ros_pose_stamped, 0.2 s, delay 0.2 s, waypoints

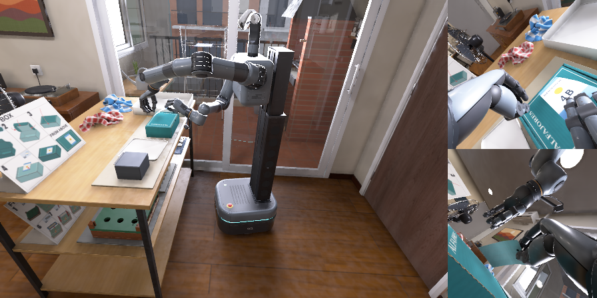R 543 -38 154, 70 -65 -29, 41 3 91, 0, tips 16 39 123, 24 54 125, 6 51 125, -13 47 121. L 632 14 160, -11 2 -99, -89 43 11, 5, tips 17 -36 123, 24 -57 124, 6 -58 125, -14 -58 121. Base. Camera 421 1329 679, -15 -84 -52, -99 15 4
right_pose: {position: {x: 0.5430, y: -0.0382, z: 0.1544}, orientation: {x: 0.680, y: 0.429, z: 0.155, w: 0.573}}
right_gripper: {position: 0.0000}
right_thumb: {thumb_x: 0.0163, thumb_y: 0.0390, thumb_z: 0.1233}
right_index: {index_x: 0.0241, index_y: 0.0537, index_z: 0.1246}
right_middle: {middle_x: 0.0056, middle_y: 0.0512, middle_z: 0.1246}
right_ring: {ring_x: -0.0126, ring_y: 0.0470, ring_z: 0.1205}
left_pose: {position: {x: 0.6323, y: 0.0145, z: 0.1604}, orientation: {x: 0.531, y: -0.846, z: -0.037, w: 0.042}}
left_gripper: {position: 0.0049}
left_thumb: {thumb_x: 0.0171, thumb_y: -0.0359, thumb_z: 0.1231}
left_index: {index_x: 0.0244, index_y: -0.0570, index_z: 0.1244}
left_middle: {middle_x: 0.0056, middle_y: -0.0577, middle_z: 0.1245}
left_ring: {ring_x: -0.0135, ring_y: -0.0578, ring_z: 0.1212}
base: {forward: 0.0000, left: 0.0000, turn_left: 0.000}

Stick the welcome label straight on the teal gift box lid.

right_pose: {position: {x: 0.5377, y: -0.0411, z: 0.1324}, orientation: {x: 0.669, y: 0.471, z: 0.138, w: 0.558}}
right_thumb: {thumb_x: 0.0164, thumb_y: 0.0434, thumb_z: 0.1219}
right_index: {index_x: 0.0241, index_y: 0.0513, index_z: 0.1241}
right_middle: {middle_x: 0.0056, middle_y: 0.0483, middle_z: 0.1232}
right_ring: {ring_x: -0.0125, ring_y: 0.0471, ring_z: 0.1205}
left_pose: {position: {x: 0.6217, y: -0.0332, z: 0.1362}, orientation: {x: 0.540, y: -0.840, z: -0.039, w: 0.038}}
left_gripper: {position: 0.0052}
left_thumb: {thumb_x: 0.0171, thumb_y: -0.0356, thumb_z: 0.1232}
left_index: {index_x: 0.0243, index_y: -0.0572, index_z: 0.1244}
left_middle: {middle_x: 0.0056, middle_y: -0.0576, middle_z: 0.1245}
left_ring: {ring_x: -0.0139, ring_y: -0.0583, ring_z: 0.1212}
base: {forward: -0.0001, left: 0.0000, turn_left: -0.001}
